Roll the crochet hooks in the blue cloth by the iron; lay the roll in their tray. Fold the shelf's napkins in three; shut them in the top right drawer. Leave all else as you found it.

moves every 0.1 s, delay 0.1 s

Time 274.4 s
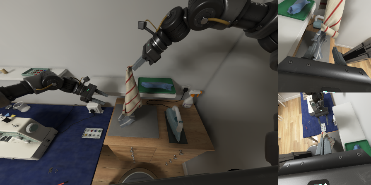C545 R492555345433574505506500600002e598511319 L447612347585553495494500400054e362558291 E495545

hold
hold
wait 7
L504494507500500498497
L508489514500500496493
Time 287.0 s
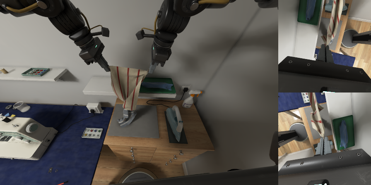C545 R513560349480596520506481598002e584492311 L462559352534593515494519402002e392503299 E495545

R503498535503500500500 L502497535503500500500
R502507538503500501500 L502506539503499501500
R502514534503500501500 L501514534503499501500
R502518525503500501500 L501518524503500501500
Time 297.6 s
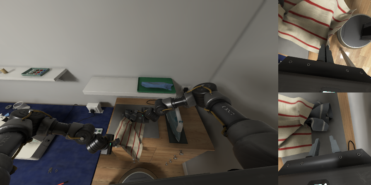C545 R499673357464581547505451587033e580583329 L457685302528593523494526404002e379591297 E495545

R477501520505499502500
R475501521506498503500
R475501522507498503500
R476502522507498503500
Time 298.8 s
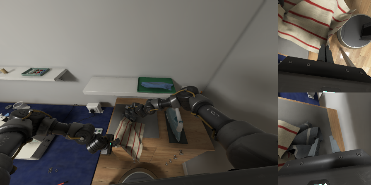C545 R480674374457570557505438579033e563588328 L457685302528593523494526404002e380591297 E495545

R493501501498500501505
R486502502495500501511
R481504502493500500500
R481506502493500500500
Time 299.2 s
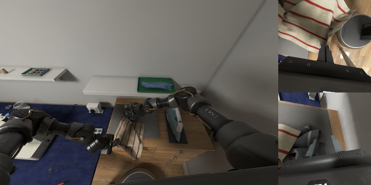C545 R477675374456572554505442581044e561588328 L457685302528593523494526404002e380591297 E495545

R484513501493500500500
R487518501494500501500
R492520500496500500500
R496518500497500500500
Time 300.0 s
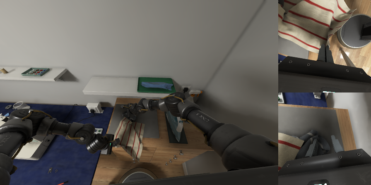C545 R469685375456577546505452587044e548594324 L457685302528593523494526404002e380591297 E495545

R501500500500500500494
hold
R500501500
R500500500500500500497
R500500500500500500494
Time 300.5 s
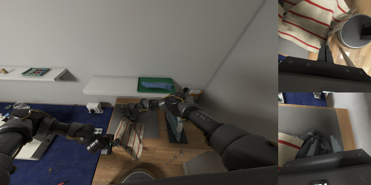C545 R470685375456577546505452587038e548595324 L457685302528593523494526404002e380591297 E495545

R500500500500500500494
R500501500500500500494
hold
hold
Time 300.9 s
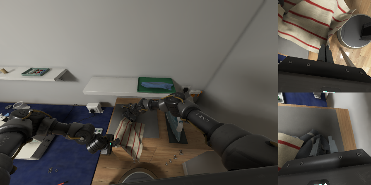C545 R469685375456577546505452587026e548595324 L457685302528593523494526404002e380591297 E495545

R500500500500500500494
hold
R500501499500500500494
hold
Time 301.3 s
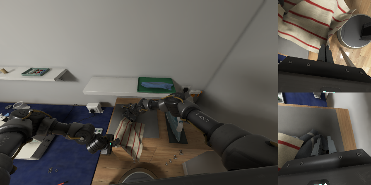C545 R469685375456577546505452587020e548595324 L457685302528593523494526404002e380591297 E495545

R500501500500500500495
hold
hold
hold
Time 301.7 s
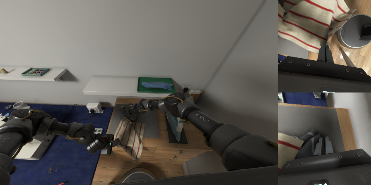C545 R469686375456577546505452587008e548595324 L457685302528593523494526404002e380591297 E495545

R501500500500500500497
hold
hold
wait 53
R500495500499500500510
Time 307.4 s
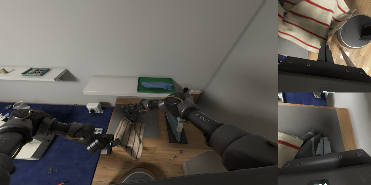C545 R470686375456577546505452587000e548595324 L457685302528593523494526404002e380591297 E495545

R501490500499500500526
R501488500498500500500
R500490499497500501536
R499494497497500501500
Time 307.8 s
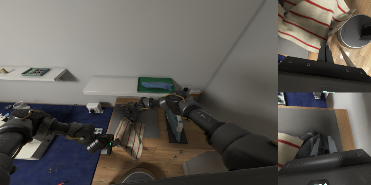C545 R470682375456578543506454589038e550592326 L457685302528593523494526404002e380591297 E495545

R498499496498500500512
R497504497
R497508498498500500500
R498511498
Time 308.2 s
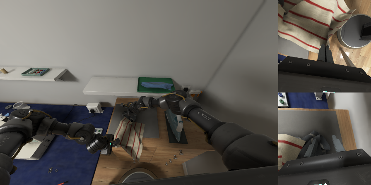C545 R469682374456579542506456590050e549592326 L457685302528593523494526404002e380591297 E495545

R499511499
R500507499
R500503500
hold
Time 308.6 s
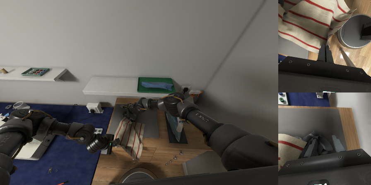C545 R468686373455580541506457590050e547595324 L457685302528593523494526404002e380591297 E495545

hold
R500500500
R500501500500500500494
R500502500
R500503499
R500503499
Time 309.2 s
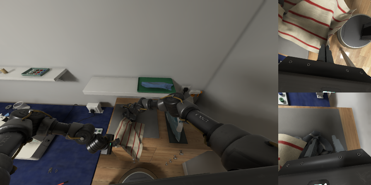C545 R468686373455580541506457590044e547595324 L457685302528593523494526404002e380591297 E495545

R500503499500500500494
R500504499
R500504500500500500494
R500505500
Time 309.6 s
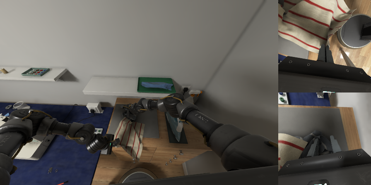C545 R468687373455580540506458590031e547595324 L457685302528593523494526404002e380591297 E495545

R500504500500500500494 L500500500
R500505500
R500504501500500499494
R500505501
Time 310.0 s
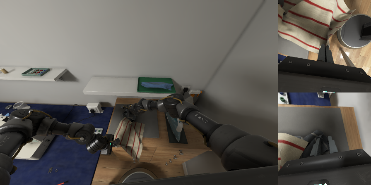C545 R468688373455580540505458591019e546596323 L457685302528593523494526404002e380591297 E495545

R500504501500500500494
hold
R500502502501501500496
hold
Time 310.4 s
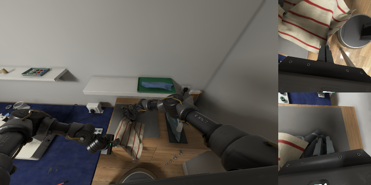C545 R468689373455580540505458591007e546596323 L457685302528593523494526404002e380591297 E495545

R500501501500500499497
hold
R500501501500500500500
hold
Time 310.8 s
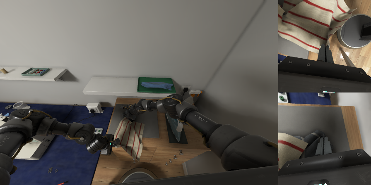C545 R468689373456580540506458591002e546596323 L457685302528593523494526404002e380591297 E495545

R501501500500500500497
hold
hold
R500501501500500500504
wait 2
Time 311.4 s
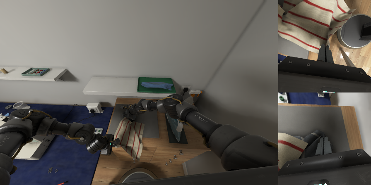C545 R468689373455580540506458590002e546596323 L457685302528593523494526404002e380591297 E495545

hold
hold
L500500500500500500526
hold
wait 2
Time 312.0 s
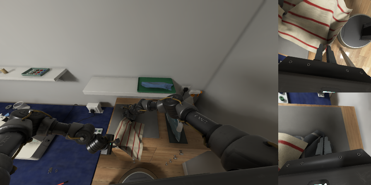C545 R468689373455580540506458590002e546597323 L457685302528593523494526404020e380591297 E495545

hold
hold
hold
hold
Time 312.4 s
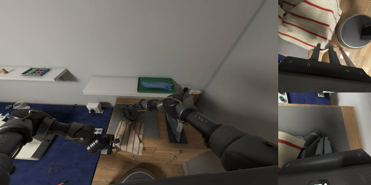C545 R468689373455580540506458590002e546597323 L457685302528593523494526404028e380591297 E495545

hold
hold
hold
hold
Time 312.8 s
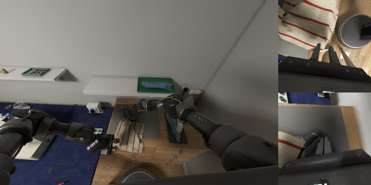C545 R468689373455580540506458590002e546597323 L457685302528593523494526404028e380591297 E495545

hold
hold
hold
hold
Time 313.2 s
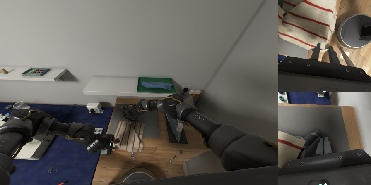C545 R468689373455580540506458590002e546597323 L457685302528593523494526404028e380591297 E495545

hold
hold
hold
hold
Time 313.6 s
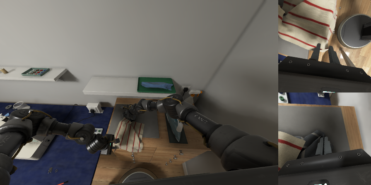C545 R468689373455580540506458590002e546597323 L457685302528593523494526404028e380591297 E495545

R502494498 L496494501500501499500
R505486495501500500500 L491488502499501497503
R506477493502500500500 L486482502499501495500
R507472490502500500500 L484480502499502494505
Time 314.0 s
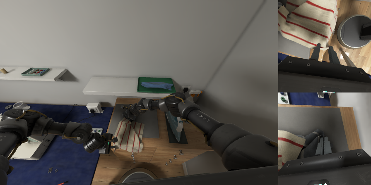C545 R470684370455579541506457590002e551593325 L454681303532592522494525403031e374587294 E495545

R508471489502500500500 L483479503499502493500
R508474490 L483480505498502493500e475478483
R508477491500500499500 L483482509498501493500e479478485
R508479492 L483484513497501492503
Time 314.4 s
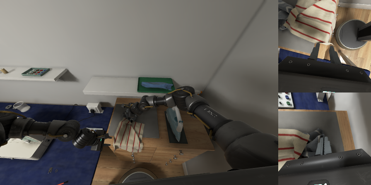C545 R473673367456579543506455589002e559586329 L447673305541589519494524403033e363579287 E495545

R507482492499500499500 L484486519497502492500
R506483492499500499500 L484486524498502492500
R507483492499501499500 L485486528498502492500
R507483493499501499500 L486487530497501492503
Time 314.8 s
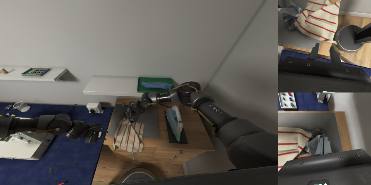C545 R476665363457580542506456589002e563581331 L440667315552584515494521402036e358572282 E495545

R507484494 L489489532497501493500
R508484494498500499500 L491490533497502493500
R508483494498501499500 L495491531497502492500
R507482494498501499500e504483504 L498491530498501492500
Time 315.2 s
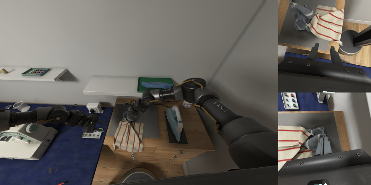C545 R479658360458581541506457590002e567576332 L436662328561579510494517402039e359570285 E495545

R507482494498500499500 L500492529497501492500
R507481494498500499500 L501492529497501492500
R507480494498500499500 L502492530497501491500
R508480495498501498500 L503493531497501491500
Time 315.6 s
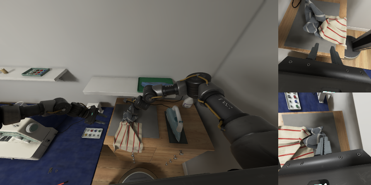C545 R482650358460583539506460591002e569569334 L437659340570571506494514401039e363571290 E495545

R508480496 L503494531496501492500
R507481496498500499500 L503495530496501492500
R506484496498500499500 L502496525497501494500
R504488497 L502498517499500496500
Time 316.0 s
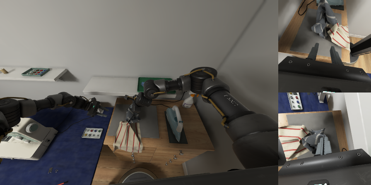C545 R485643356461584537506462592002e571564334 L437657351577563501494509401039e370573296 E495545

R502493498 L501499509500500498500
L500500503500500499500
hold
hold
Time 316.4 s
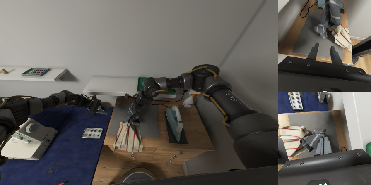C545 R486641356462585537506462592002e571561335 L438657355579561500493509401039e374575300 E495545

hold
hold
hold
hold
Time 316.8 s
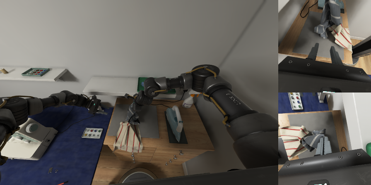C545 R486641356462585537506462592002e571561335 L438657355579561500494509401039e374575299 E495545

hold
L509505504503500499500
L519510510507500498500
L528516515511501497500
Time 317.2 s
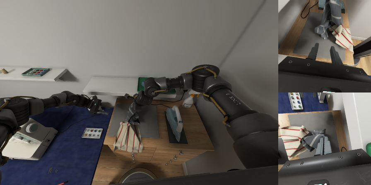C545 R486641356462585537506462592002e571561335 L440658356580560502494512401039e374576300 E495545

L533518518513501497500
L535520519514500496500
L534519519514500496500
L529516516512500497500
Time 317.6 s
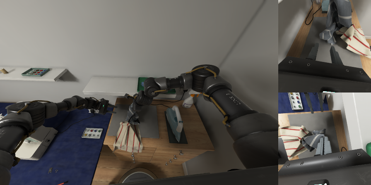C545 R486641356462585537506462592002e571561335 L453666363583555512494530405039e382585302 E495545

L522512512509500498500
L512507507506500499500
hold
hold
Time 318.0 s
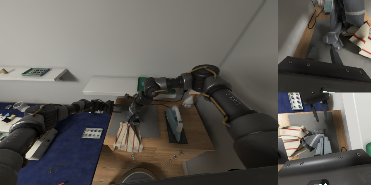C545 R486641356462585537506462592002e571561335 L461670368584551517494541409039e390593303 E495545

hold
R500493496498500500500
R500486492497500500500
R499479489497500500500
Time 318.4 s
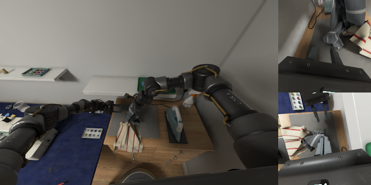C545 R486638354462585535506464593002e571559335 L461670368584551517494541409039e390593303 E495545

R499476486496500500500
R499473484495500500500
R499475485495500500500
R499478488496500500500
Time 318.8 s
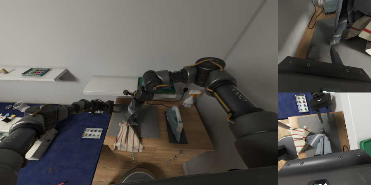C545 R485628348461587530506470595002e571552335 L461670368584551517494541409039e390593304 E495545

R500484490497500500500
R500491494
hold
hold
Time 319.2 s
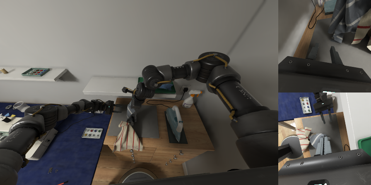C545 R485624346461588528506472596002e571548335 L461670368584551517494541409039e390593304 E495545

hold
hold
hold
hold
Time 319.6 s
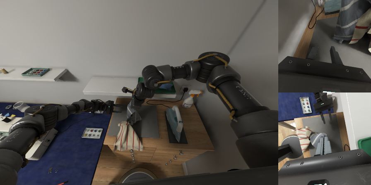C545 R485624346461588528506472596002e571548335 L461670368584551517494541409039e390593303 E495545

hold
hold
hold
hold
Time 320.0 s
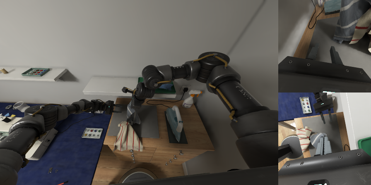C545 R485624346461588528506472596002e571548335 L461670368584551517494541409039e390593303 E495545

hold
hold
hold
hold
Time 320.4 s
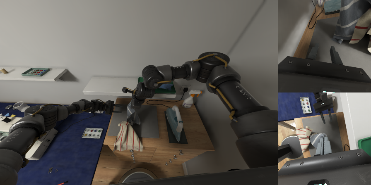C545 R485624346461588528506472596002e571548335 L461670368584551517494541409039e390593303 E495545

hold
hold
hold
hold
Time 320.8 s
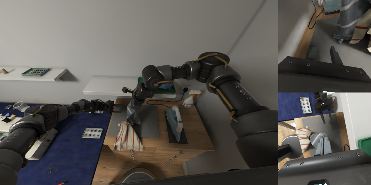C545 R485624346461588528506472596002e571548335 L461670368584551517494541409039e390593303 E495545

hold
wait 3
L503504496497499501500
L505509490494499503496
L507514485491499505500
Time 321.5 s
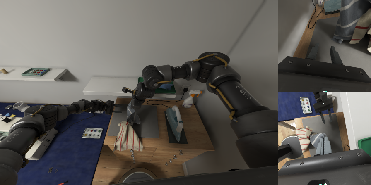C545 R485624346461588528506472596002e571548335 L462671367583553517494538408039e391593304 E495545

L508517482489499506494
L509518481488498507500
L509517481489498507500
L507514484491499505500
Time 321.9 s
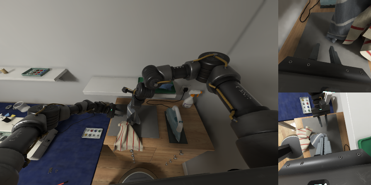C545 R485624346461588528506472596002e571548335 L465678359578562509494523403033e393593305 E495545

L505511487493499504500
L503507493
L501502497498500501497
L500500500499500500497
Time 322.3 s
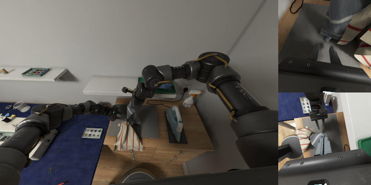C545 R485624346461588528506472596002e571548335 L467682355575566505494514401033e395593305 E495545

hold
hold
hold
hold
L504503499498500499504
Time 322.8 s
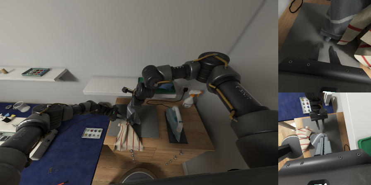C545 R485624346461588528506472596002e571548335 L467682355575566505494514401030e395593306 E495545

L510506497496501498508
L516509496494501497500
L519511496493500496500
L520511497493500497500
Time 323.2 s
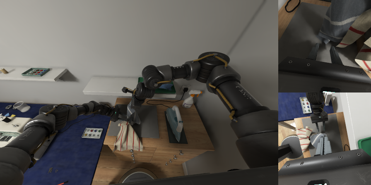C545 R485624346461588528506472596002e571548335 L472685354577563500494507400038e400596306 E495545

L520509498495500498500
L517507498497500499500
L513506498498500500500
L507503499
